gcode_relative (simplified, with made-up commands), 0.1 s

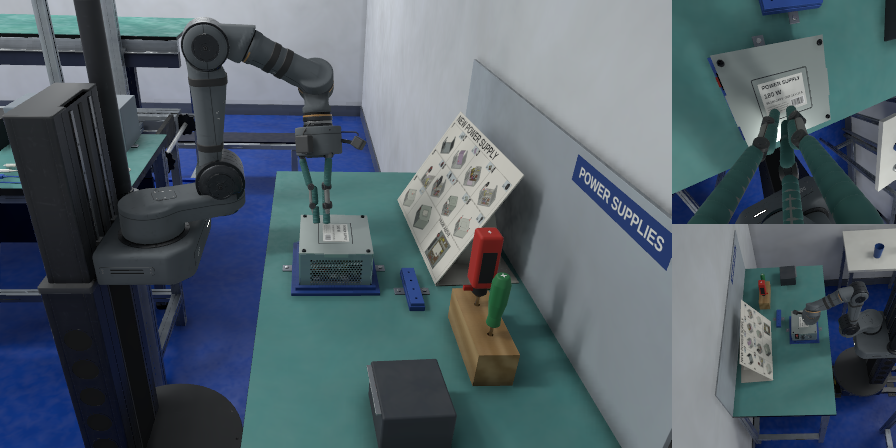R 435 -10 123, 6 -35 -93, 48 -81 34, 14. Base. Camera 400 -1067 688, 5 87 -48, 100 -4 3

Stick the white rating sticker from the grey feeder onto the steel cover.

G91 G1 X-0.1 Y-2.5 Z-4.8
